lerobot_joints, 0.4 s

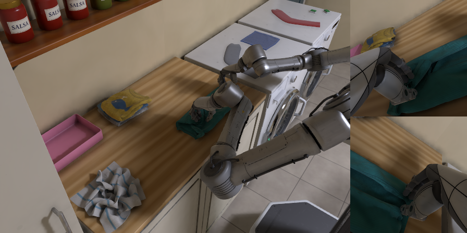R joints 40 35 -52 110 25 -82 68, 638 -98 36, -5 11 -99, 100 3 -5, 21, tips 16 32 134, 25 69 135, 7 69 135, -12 70 131. L joints 36 45 -56 123 17 -87 84, 590 160 47, 4 -10 -99, -99 -17 -2, 24, tips 15 -31 134, 25 -71 135, 6 -71 135, -11 -71 131. Torso joints 769. Base. Camera 54 969 915, 49 -56 -67, -76 -65 0
{"right_j1.pos": 40.2, "right_j2.pos": 34.8, "right_j3.pos": -52.4, "right_j4.pos": 110.3, "right_j5.pos": 24.9, "right_j6.pos": -81.6, "right_j7.pos": 67.8, "right_grip.pos": 20, "right_thumb_x.pos": 15.5, "right_thumb_y.pos": 32.1, "right_thumb_z.pos": 134.2, "right_index_x.pos": 24.9, "right_index_y.pos": 69.0, "right_index_z.pos": 135.4, "right_middle_x.pos": 6.6, "right_middle_y.pos": 69.3, "right_middle_z.pos": 135.2, "right_ring_x.pos": -11.5, "right_ring_y.pos": 69.8, "right_ring_z.pos": 131.5, "left_j1.pos": 35.6, "left_j2.pos": 44.7, "left_j3.pos": -56.0, "left_j4.pos": 123.4, "left_j5.pos": 17.2, "left_j6.pos": -87.0, "left_j7.pos": 83.6, "left_grip.pos": 23, "left_thumb_x.pos": 15.3, "left_thumb_y.pos": -30.9, "left_thumb_z.pos": 134.1, "left_index_x.pos": 24.7, "left_index_y.pos": -70.6, "left_index_z.pos": 135.2, "left_middle_x.pos": 6.3, "left_middle_y.pos": -70.7, "left_middle_z.pos": 135.2, "left_ring_x.pos": -11.1, "left_ring_y.pos": -70.5, "left_ring_z.pos": 131.4, "t1.pos": 768.6, "forward.pos": 0.0, "left.pos": 0.0, "turn_left.pos": 0.0}

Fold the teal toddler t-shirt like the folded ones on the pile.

{"right_j1.pos": 40.7, "right_j2.pos": 35.0, "right_j3.pos": -51.7, "right_j4.pos": 111.1, "right_j5.pos": 29.1, "right_j6.pos": -84.4, "right_j7.pos": 67.6, "right_grip.pos": 24, "right_thumb_x.pos": 15.3, "right_thumb_y.pos": 29.8, "right_thumb_z.pos": 134.3, "right_index_x.pos": 24.9, "right_index_y.pos": 70.9, "right_index_z.pos": 135.3, "right_middle_x.pos": 6.5, "right_middle_y.pos": 71.1, "right_middle_z.pos": 135.1, "right_ring_x.pos": -11.5, "right_ring_y.pos": 72.2, "right_ring_z.pos": 131.5, "left_j1.pos": 35.8, "left_j2.pos": 45.2, "left_j3.pos": -55.0, "left_j4.pos": 125.4, "left_j5.pos": 23.4, "left_j6.pos": -89.9, "left_j7.pos": 83.7, "left_grip.pos": 24, "left_thumb_x.pos": 15.7, "left_thumb_y.pos": -30.3, "left_thumb_z.pos": 134.2, "left_index_x.pos": 24.7, "left_index_y.pos": -71.0, "left_index_z.pos": 135.2, "left_middle_x.pos": 6.2, "left_middle_y.pos": -71.1, "left_middle_z.pos": 135.2, "left_ring_x.pos": -11.1, "left_ring_y.pos": -70.9, "left_ring_z.pos": 131.3, "t1.pos": 768.9, "forward.pos": 0.1, "left.pos": 0.0, "turn_left.pos": 0.0}
